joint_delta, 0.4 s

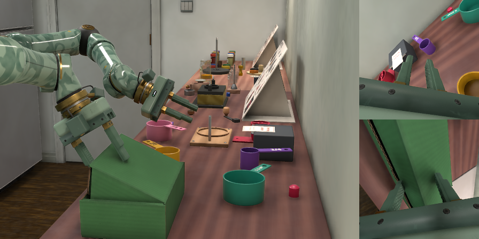R joints 116 22 -104 117 96 -96 37, 504 -54 116, 52 -1 -85, 85 1 52, 60. L joints 116 66 -122 123 27 -62 57, 602 308 141, 93 0 -38, -31 -57 -76, 25. Torso joints 267. Base. Camera 840 -965 438, -20 95 -24, 98 21 0

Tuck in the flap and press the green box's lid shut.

R484497527398683507363512 L551506472353573661170500 T498
